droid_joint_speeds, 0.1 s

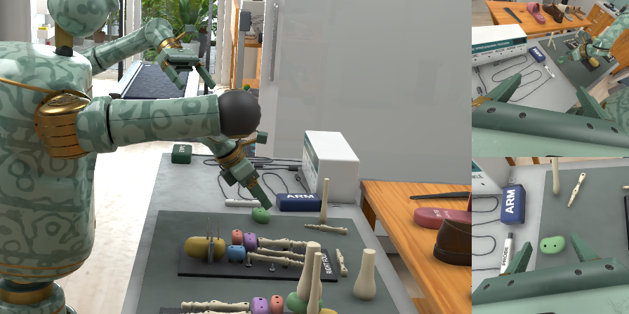R joints 111 21 -113 112 -152 86 77, 543 -61 70, 60 -1 -80, 0 -100 1, 75. L joints 51 79 -15 116 -82 80 -46, 462 284 279, 37 -73 -57, -86 -51 9, 110. Torso joints 271. Base. Camera -12 -1537 635, 30 91 -28, 95 -30 6

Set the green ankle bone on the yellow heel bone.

[-0.05, 0.00, -0.02, -0.01, -0.05, -0.02, 0.03, 0.32, 0.00, 0.00, 0.00, 0.00, 0.00, 0.00, 0.00, 0.00, 0.000, 0.000, 0.000, 0.00]
